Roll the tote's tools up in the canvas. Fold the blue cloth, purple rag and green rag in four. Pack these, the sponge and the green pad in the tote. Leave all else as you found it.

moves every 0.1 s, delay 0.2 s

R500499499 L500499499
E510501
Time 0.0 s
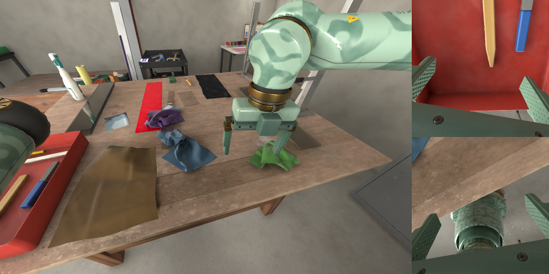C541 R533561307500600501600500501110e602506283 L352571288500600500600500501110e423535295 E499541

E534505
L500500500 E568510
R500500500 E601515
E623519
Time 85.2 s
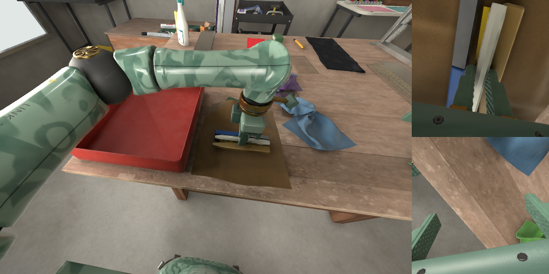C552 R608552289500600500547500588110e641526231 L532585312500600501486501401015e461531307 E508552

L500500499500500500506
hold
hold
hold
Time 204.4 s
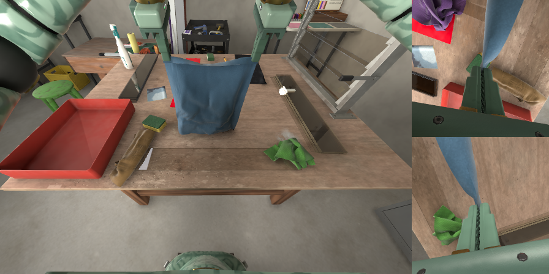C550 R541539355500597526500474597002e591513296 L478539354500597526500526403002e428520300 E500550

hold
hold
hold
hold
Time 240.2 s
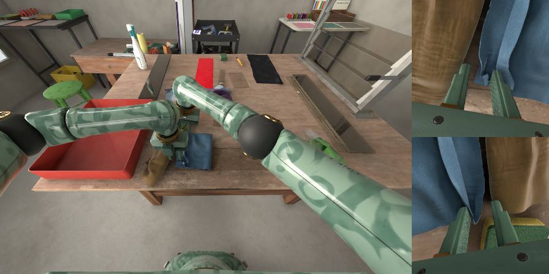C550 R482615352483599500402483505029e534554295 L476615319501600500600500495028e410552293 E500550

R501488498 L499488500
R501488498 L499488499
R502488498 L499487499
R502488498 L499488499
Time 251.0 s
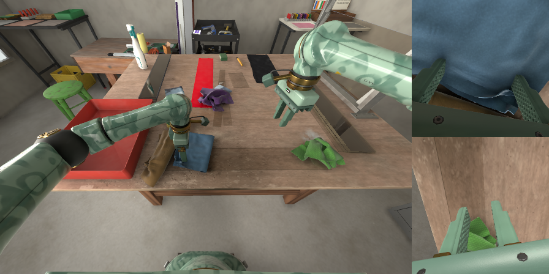C550 R567580334500600500483500599029e618535284 L485620331500600495505495400087e424565295 E500550

L508501499500496500500
L507500499500496500500
L506500499
L504501500501499500500
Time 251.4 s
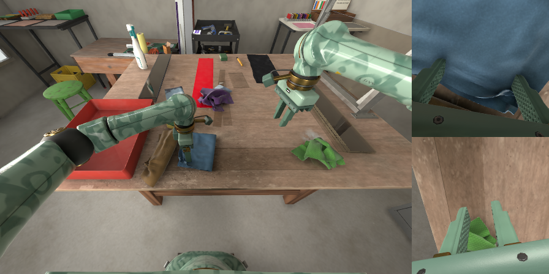C550 R567580334500600500483500599029e618535284 L488621331500600495510495401087e426565296 E500550

hold
L500500499500499500500
hold
L500501500
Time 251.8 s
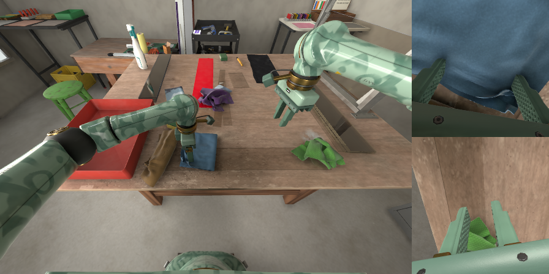C550 R567580334500600500483500599029e618535284 L489621331500600496512496401087e427565296 E500550

hold
hold
L500494499501499500496
L501488498502499500490
L502480498503498500500
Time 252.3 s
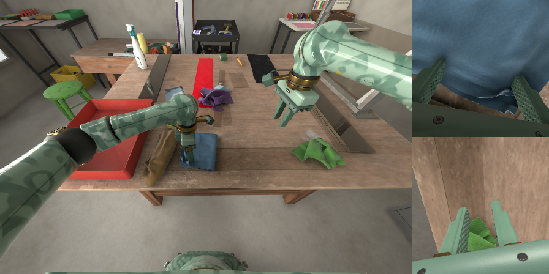C550 R567580334500600500483500599029e618535284 L489621331500600495513495401087e427565296 E500550

L502476496503496500494
L502478495502493500500
L502485494501489500493
L502492495501485500500
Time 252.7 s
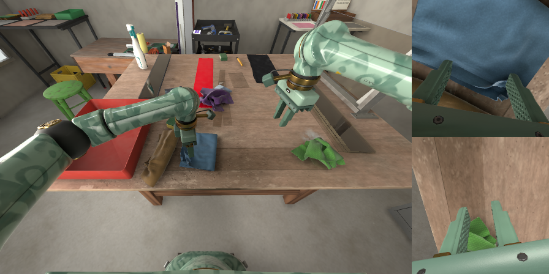C550 R567580334500600500483500599029e618535284 L490611329500600499519500402071e425559298 E500550

L501495496500482500493
L501497495500481500500
L501497495500481500493
L501497495500481500500
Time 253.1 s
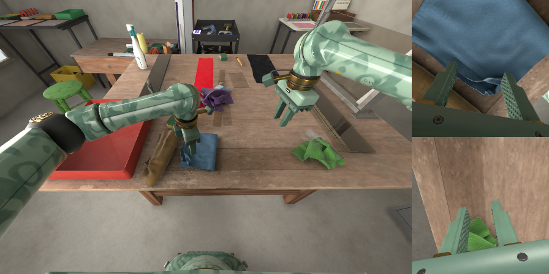C550 R567580334500600500483500599029e618535284 L491609328500600500539500408057e425557298 E500550

L500498495500481499493
L500499495500481499500
L501498495500481500493
L502498495500481500500
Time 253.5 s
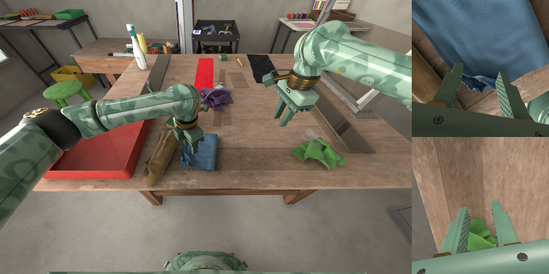C550 R567580334500600500483500599029e618535284 L491608326500600501563500422043e424554299 E500550

L502498494500482500493
L501498494499482500500e499498500
L500498494499481500493
L501499495500481499500
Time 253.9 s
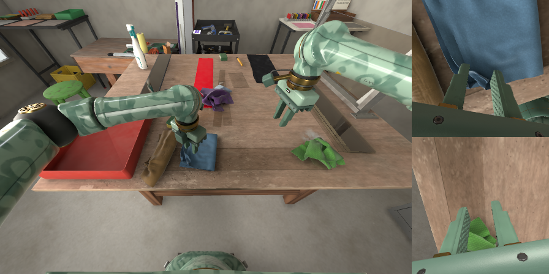C550 R567580334500600500483500599029e618535284 L491608323500600500583501445029e424551299 E500550

L501498495500481500494
L501498495500481500500
L501498495500482500496
L501499495500485499500
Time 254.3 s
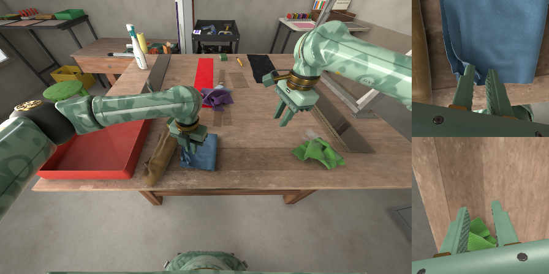C550 R567580334500600500483500599029e618535284 L492607322500600500594500466016e423550299 E500550

L500499496500489500500
L500499498
L501499499500498500500
hold
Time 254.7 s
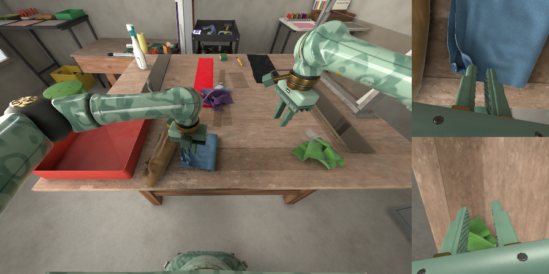C550 R567580334500600500483500599029e618535284 L492607320500600500599500486012e423548300 E500550

hold
L501502499500497500500
L504505498500493500500
L506508497500489501500
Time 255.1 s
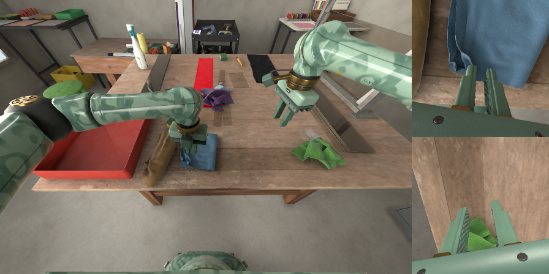C550 R567580334500600500483500599029e618535284 L492607320500600500599500487012e423547300 E500550

L508511497500486501500
L508512497500484501500
L508513496500485501500
L505514497500489501500
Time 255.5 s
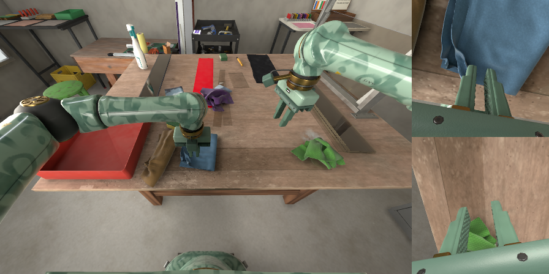C550 R567580334500600500483500599029e618535284 L495611319499600500600501504012e426548300 E500550

L504515498
L501513499
L500509499
L500504500
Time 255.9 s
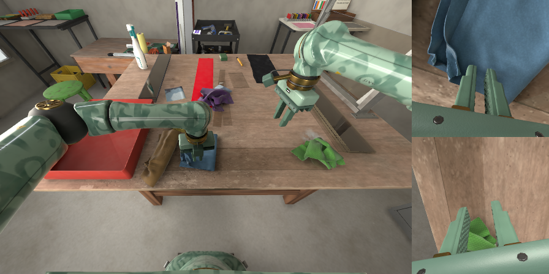C550 R567580334500600500483500599029e618535284 L497617318497600499599503517012e430551301 E500550

hold
L500500499
L500500499500499500500
hold
hold
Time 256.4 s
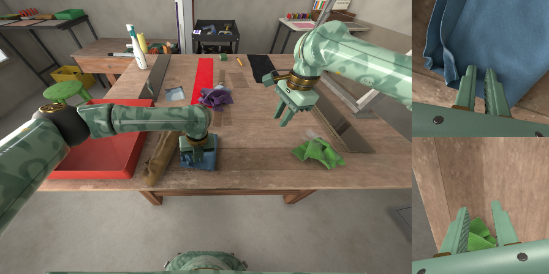C550 R567580334500600500483500599029e618535284 L497619318497600500599503516012e430552301 E500550

hold
hold
L500501500500500499500
hold
L499502499
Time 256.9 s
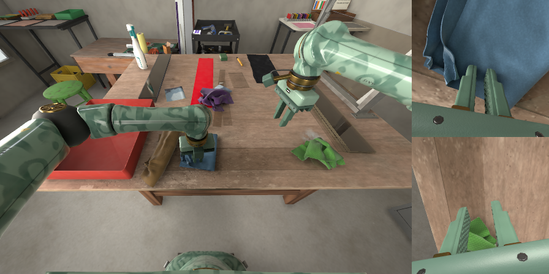C550 R567580334500600500483500599029e618535284 L497619319498600499598502517012e430553300 E500550

hold
L500501499
L500501500
L500502500500500500508
L498502499
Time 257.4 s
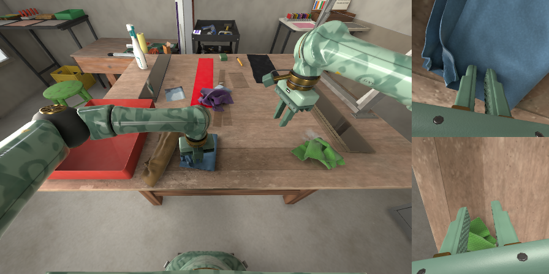C550 R567580334500600500483500599029e618535284 L497620318498600499598502517012e429553300 E500550

L496502499500500500509
L495501499
L494501499500500501508
L494501498
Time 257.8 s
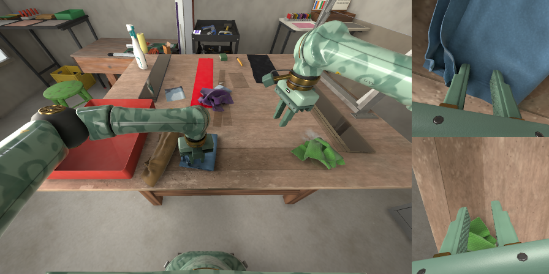C550 R567580334500600500483500599029e618535284 L496620318498600499598502517028e429553300 E500550

L495501498500500500509
L495501498
L495501499500500500508
L494501499
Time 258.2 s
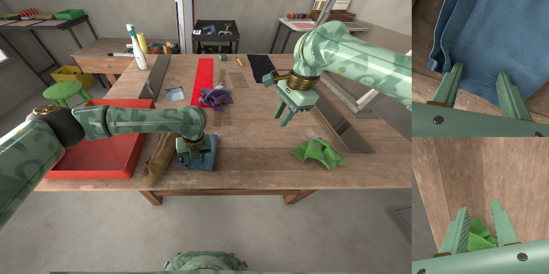C550 R567580334500600500483500599029e618535284 L494620318498600499598502517044e427553300 E500550

L494501499500500500508
L495501499
L495501499500500500509
L495501499
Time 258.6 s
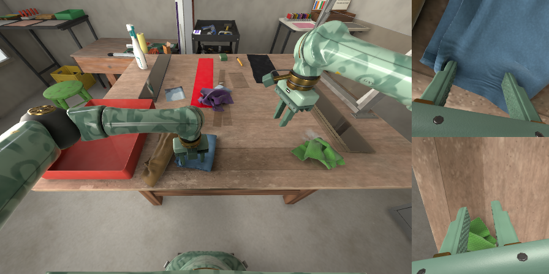C550 R567580334500600500483500599029e618535284 L492620318498600499598502518060e425553299 E500550

L495501498
L496501499
L498501499
hold
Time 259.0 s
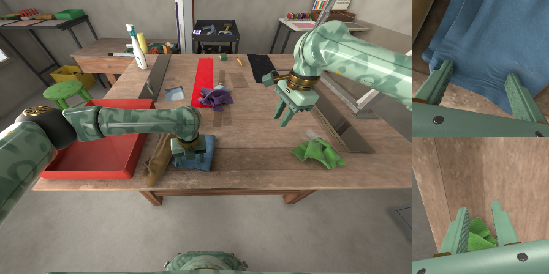C550 R567580334500600500483500599029e618535284 L490620317498600499598502518068e423553299 E500550

hold
L500492500
L499484500
L498473500500501501500
L495467501500502501496
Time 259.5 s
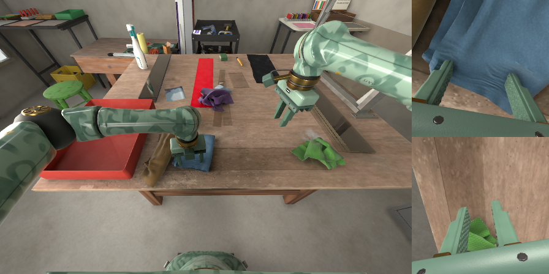C550 R567580334500600500483500599029e618535284 L490618317498600499598502518069e422551299 E500550

L492471502500508500500
L489480503500515500496
L486486504500519500500
L484487506500519500497
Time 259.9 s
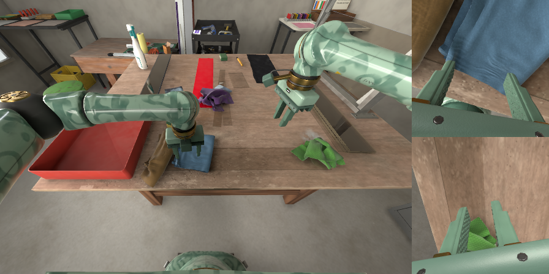C550 R567580334500600500483500599029e618535284 L488607318498600500600502510061e419544299 E500550

L483488506500518500500
L483488506500519500497
L483488506500519501500
L484488505499518501496
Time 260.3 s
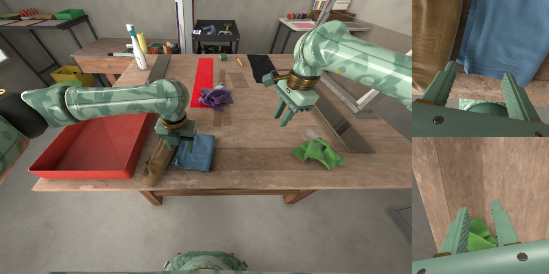C550 R567580334500600500483500599029e618535284 L482602320499600500599501486058e415543297 E500550

L484488505499518500500
L483488505500519500497e488502494
L482488506500519500500
L483488506500518500497
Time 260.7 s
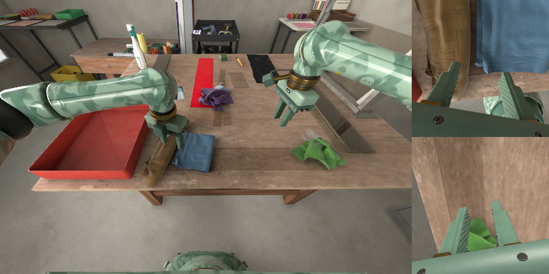C550 R567580334500600500483500599029e618535284 L475597323499600500592501460051e409541295 E500550

L484488506500518500500
L483488505500519501496
L483488505500519501500
L483488506500518500497
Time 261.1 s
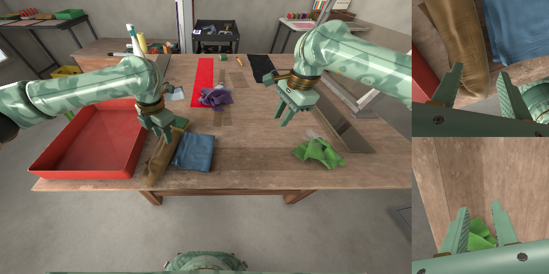C550 R567579334500600500483500599029e618535284 L468592325499600500577501437045e405541292 E500550

L483488506500518500500
L483488505500518500497
L483487505500519501500
L483488505500519501497
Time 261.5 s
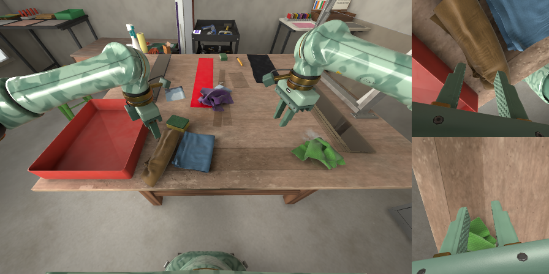C550 R567579334500600500483500599029e619535284 L460586328499600500555501416035e400540289 E500550

L484488506500518500500
L484489505499517500500
L486490504500515500500
L490493503500511500500
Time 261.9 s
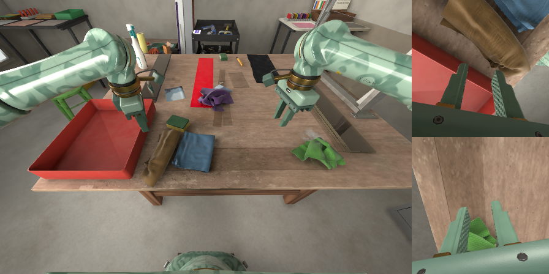C550 R567579334500600500483500599029e618535284 L453582330500600500530500405032e397540287 E500550

L495496502500506501500
L498498500500502501497
hold
hold
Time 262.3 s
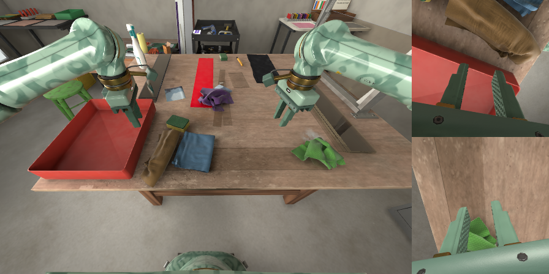C550 R567579334500600500483500599029e619535284 L450579331500600500517500401032e396539286 E500550

hold
hold
R500501499
R500503499 L500499500e501504501
R500506500e501504501 Le500505502
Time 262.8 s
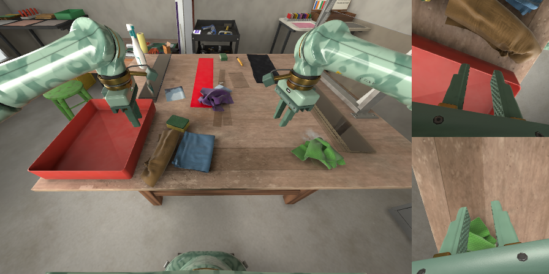C550 R567580334500600500483500599029e618535284 L450579331499600500517500401029e396539286 E500550

R500509500e501507502 L501499499e499504503
R500511500e502510503 L500498499e498503503
R500513500e503513503 Le498504504
R500516499499500500500e503515504 Le497505505
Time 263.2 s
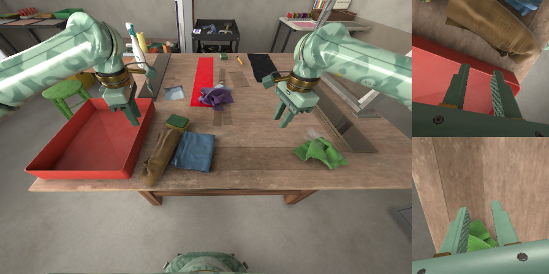C550 R567580333500600500483500599029e619535283 L450576330499600500517500401029e396538286 E500550

R500518500e504517504 Le498505505
R500519500e504519504 Le498505505
R500520500e504520504 Le498505505
R500522499e505521504 Le498505505
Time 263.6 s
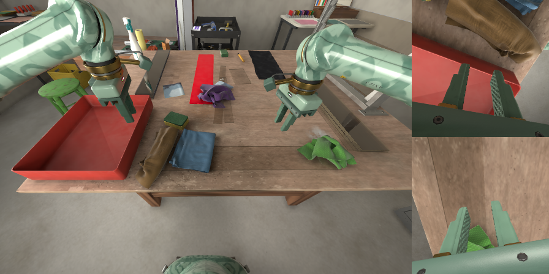C550 R567580329500600499483501599029e620534281 L450569326499600500517500401029e395533284 E500550

R500522499e505521504 Le498505505
R500522499e505521504 Le498505505
R500521499e505521505 Le498506505
R500520500e505521505 Le499506505
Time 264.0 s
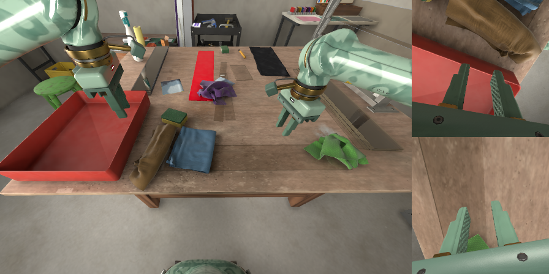C550 R567581325500600499483501598029e622534278 L450560322499600500517500401029e394527282 E500550

R500519500e505521505 L500500499e499506505
R500517499e505520505 Le499506505
R500516499e505519505 L500500499e500507505
R500513499e504515504 L500500500e500505504
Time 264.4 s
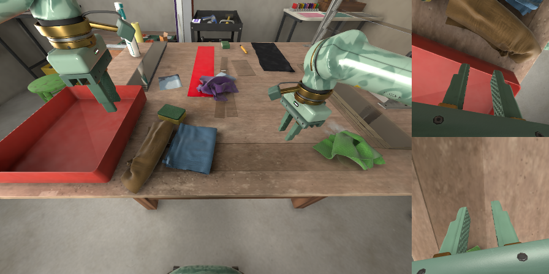C550 R567580319500600499483501599029e624533275 L450550316499600500517500401029e394519278 E500550

R500511499e503512503 Le500499500
R500508499e502509502 L500500499e499494498
R500505499 Le498495497
R500502499501500500500
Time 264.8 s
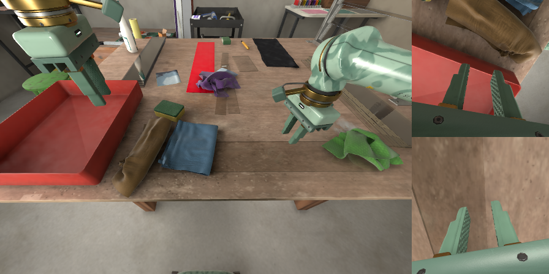C550 R567578315500600499483501599029e625532272 L450543312499600500517500401029e394514275 E500550

hold
hold
hold
hold
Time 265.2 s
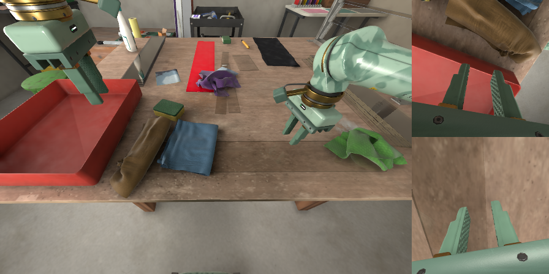C550 R567578314500600500483500599029e625532272 L450542312499600500517500401029e393511274 E500550

R498498505501503501500
R496496511502508502500
R494493518503513502500
R493491522504516502500
R492490525505517502500
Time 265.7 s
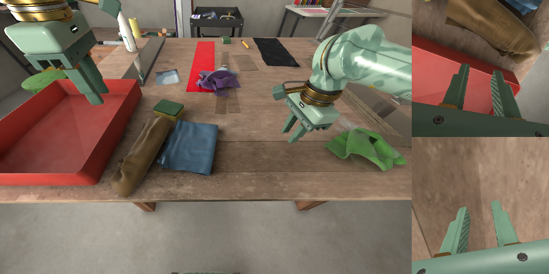C550 R567577316498600502488498599029e625532273 L450542312499600500517500401029e393511274 E500550

R491491525505518503500
R491491525506518503500
R492490525506518503500
R492490525506518503500
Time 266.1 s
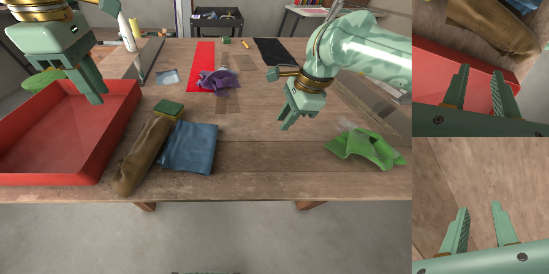C550 R563573326496600508512493599029e621530277 L450543312499600500517500401029e393511274 E500550

R492490525505518503500
R492490526505518503500
R492490526505518503497
R493490525506518502500
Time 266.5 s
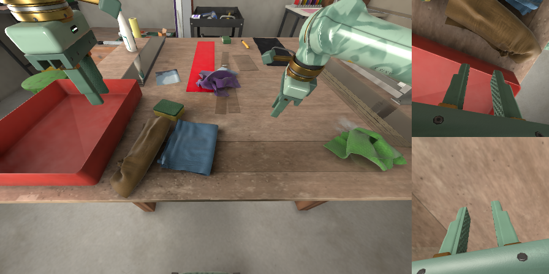C550 R560570337495599516538487592029e616528281 L450543312499600500517500401029e393511274 E500550

R493490525506518502500
R492490525506518503500
R492491525505517503500
R492494526506517504500
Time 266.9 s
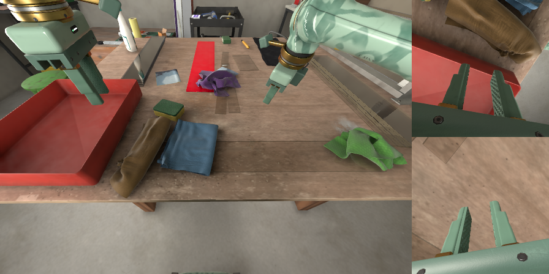C550 R557565348497597524561482577026e610525285 L450543312499600500517500401029e393511274 E500550

R491497528507517505500
R489502530508516506500
R489505531508515507500
R489507531508515508500
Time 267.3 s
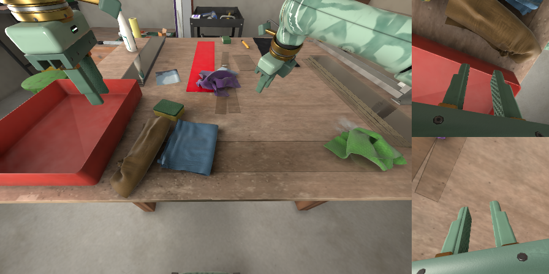C550 R554563359498595532579481558026e603524289 L450543312499600500517500401029e393511274 E500550

R488507531509516508500
R488507531509515508500
R488506531509515508500
R489507531509515508500
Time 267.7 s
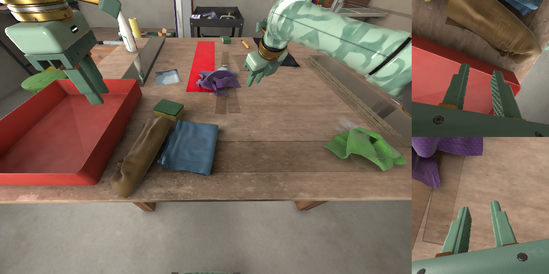C550 R549566372497591542592485537026e595527293 L450543312499600500517500401029e393511274 E500550

R489508531508515507497
R491513529507513506497
R493518525506509504500
R497521518504505502500
